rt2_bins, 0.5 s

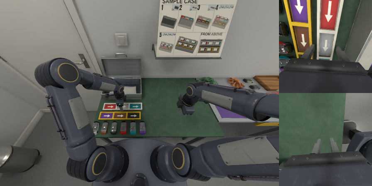R 319 -262 157, 0 0 -100, -100 0 0, 30. L 440 141 38, 0 0 -100, 100 1 0, 75. Base. Head 0 52. Camera 47 0 706, 61 0 -79, 0 -100 0

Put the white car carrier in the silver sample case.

0 128 128 128 128 128 128 185 129 128 117 130 127 128 82 128 128 128 128 128
